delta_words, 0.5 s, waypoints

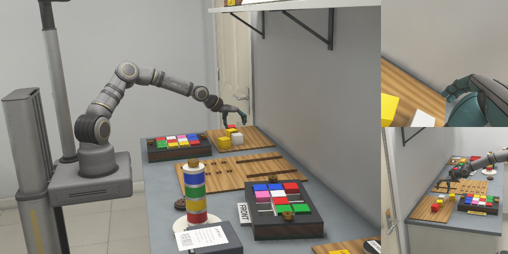R 161 481 1641, 22 96 18, 98 -22 -4, 63, tips 13 1 105, 18 76 105, 4 77 105. Base. Camera 1493, -2 28 96, 100 7 0

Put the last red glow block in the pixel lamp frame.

R left 5 down 14 away 133 tipaway 2 ccw 1 tipright 1 open 1t500500500i500500500m500500500 B500500500
